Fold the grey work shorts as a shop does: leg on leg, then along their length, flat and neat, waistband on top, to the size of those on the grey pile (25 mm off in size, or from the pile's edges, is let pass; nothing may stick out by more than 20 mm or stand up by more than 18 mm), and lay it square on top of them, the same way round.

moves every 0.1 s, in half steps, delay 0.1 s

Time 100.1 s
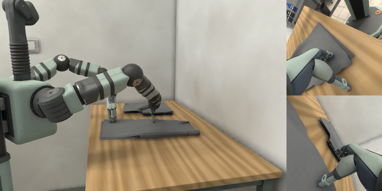C511 R512595574511594533485469594081t512489603i518588605m503590605r489590602e489525477 L453595577499595531482469593081t513511603i518411604m504410605r489410602e390517566

R492496521 L495498517
R493498519 L493498517m499501500
R493496517 L493498517
R495494517 L494496515
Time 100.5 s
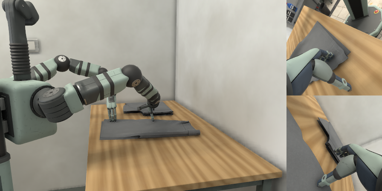C511 R511595579511594533485469594081t512489603i518588605m503590605r489590602e487526481 L452595581499595531482469593081t513511603i518411604m504411605r489410602e390518566

R493496517 L494496515
R493496517 L494498515m500499500
R494496515 L494498513
hold
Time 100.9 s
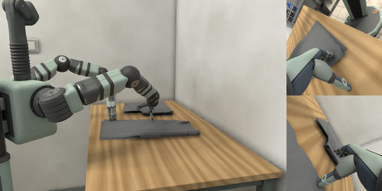C511 R510594583511594533485468594081t512489603i518588605m503590605r489590602e486527484 L451595585499595531482469593081t513511603i518411604m503411605r489410602e390518566

R498498501
hold
hold
R498490499t500506502i500498501m500498500r500498500 L498490501499494498500t500498501i500502501m500502500r500502500
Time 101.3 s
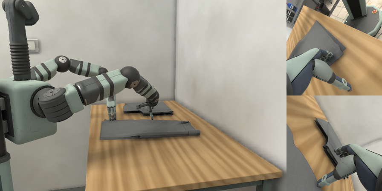C511 R510594584511594533485468594081t512489603i518588605m503590605r489590602e485528485 L451594586499595531482469593081t513511603i518411604m503410605r489410602e390518566

R498482499498502501500t500510502i500495501m500495500r500495500 L497482503499490498500t500495501i500505501m500505500r500505500
R496478499498504501500t500512501i500492501m500492500r500492500 L495478503499488498500t500492501i500508501m500509500r500509500
R497476497498506501500t500512500i500490500m500490500r500490500 L496478501499486498500t500490501i500510500m500510500r500510500
R497476497498506501500t500509500i500490500m500489500r500489500 L497478503499484498500t500490501i500510500m500511500r500511500
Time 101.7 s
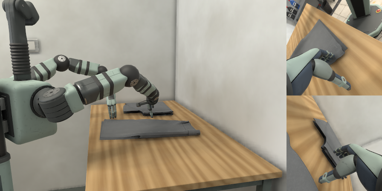C511 R510591584511594532487469594073t512498605i518583606m503585605r489585602e485526485 L451591586498595531476470592079t513507604i517416605m503415605r489415603e388517567

R496476499498504501500t500509500i500490500m500489500r500489500e499494498 L497476503499484498500t500493500i500510500m500511500r500511500
R498476499498504501500t500505500i500490500m500489500r500489500 L497476503499484498500t500496499i500505500m500511500r500510500
R498474499498506501500t500504500i500496500m500495500r500495500 L497476503499484498500t500497498i500505500m500505500r500504500
R498474499498506501500t500503500i500497500m500495500r500495500 L495476503499482498500t500494499i500505500m500504500r500503500
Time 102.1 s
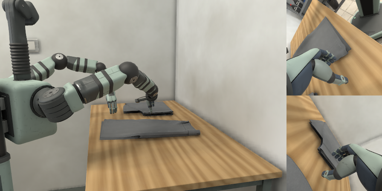C511 R510587584511595530491471595049t512509605i518570606m503571605r489571602e484522484 L451587587496596529464472589056t513496605i517428605m503429605r489429603e385515568

R496474499498506501500t500503500i500497500m500496500r500497500 L495476503499480498500t500496500i500504500
R498474499498508501500t500499500i500499500m500499500 L497476505499476496500t500495500
R496476499497510503500t501508499i500494499m500497499 L497476505499472496500t500494500i500503500m500502500
R495476497497510503500t500500499i500499500m500499500 L495476503497470495500t500499500i501500500m500500499e479504515
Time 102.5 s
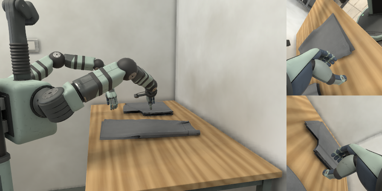C511 R510581584511596528496473596042t512511605i518566606m503567606r489567602e483519484 L451582588494596527450473582047t513491605i517432605m503432605r490431603e381513570

R493476494495510503500t500503500i500497500m500498500 L493476502498468493500t500499500m500499500
R494476492495512503500t500498500i500502500m501500500 L493476504498466493500i500499500m500499500
R492474492495512503500i500501500 L493474504497464495500
R490474489495512505500 L491476504497464495500
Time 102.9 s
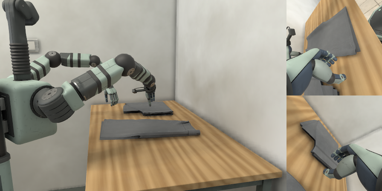C511 R509577583511597524505476597038t513514604i518564605m503565605r489566602e481514483 L450577589492597524430478568044t513489604i518433605m503432605r490431603e375512574

R487476486495512505500 L491476504498464493500
R486476484495512503500m499500500 L491474504498464493500
R484476483495512503500 L489474503496464493500
R484476481495512505500 L489476503496464493500
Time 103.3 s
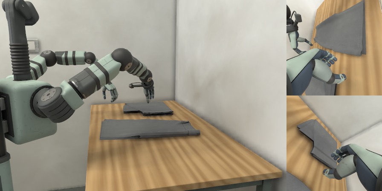C511 R507571581510598519514480597040t513513604i518565605m504565605r489566602e478509482 L448572590490598519413482546044t513489604i518432605m503432605r490431603e368511576

R483478479495512505500 L489478503497464495500
R481478476495510503500 L487478503497464495500e479504509
R480478474495510503500 L485478502498466493500
R478478473495512505500 L485480502498466493500
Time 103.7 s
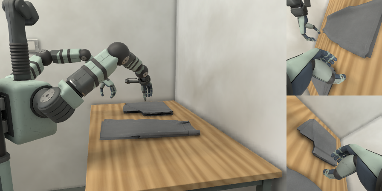C511 R504567576508599514523484596040t513513604i518565605m503565605r489566602e475503479 L446567591490599513403488521044t513489604i518432605m503432605r490431603e361511578

R478480473495512505500 L485480502498466493500
R478482473495512503500 L485482502497466495500
R478482473495512503500 L485482500497466495500
R477482471495510503500 L485482502497466495500
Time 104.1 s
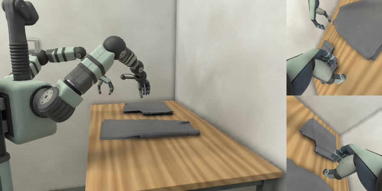C511 R499563571506599510532489594040t513513604i518565605m503565605r489566602e473497475 L443563592492599509400492495044t513489604i518432605m503432605r490431603e356510579

R475484469495510503500 L485484502497468495500
R475486469497510503500 L484486500497470495500
R477486471497510505500 L484486500499470496500
R477486471495510505500 L485488500499470496500
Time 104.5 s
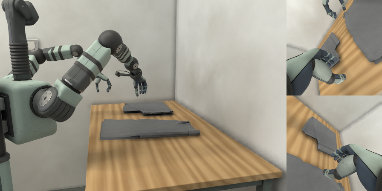C511 R494559564505600506540492591040t513513604i518565605m503565605r489566602e470493471 L440560592494600504404495471044t513489604i518432605m503432605r490431603e352508579

R477488471495508503500 L485490500497472495500
R477490471497508503500 L485490500497474495500
R479490472497508503500 L485488500499476496500
R479492472496508501500e495494488 L486490498499476496500
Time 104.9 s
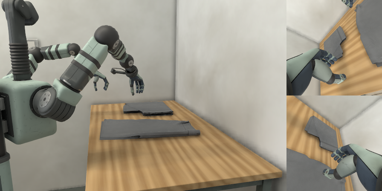C511 R489557558502600503546496589040t513513604i518565605m503565605r489566602e467489467 L437557593497600502413498451044t513489604i518432605m503432605r490431603e350506578

R478492473498508501500e495494488 L486494498499478496500e496488491
R480492476497506503500 L487494501499480498500e496486491
R483494479497506503500 L488494499499482498500e501486490
R489496487 L492496498499488498500e500490494
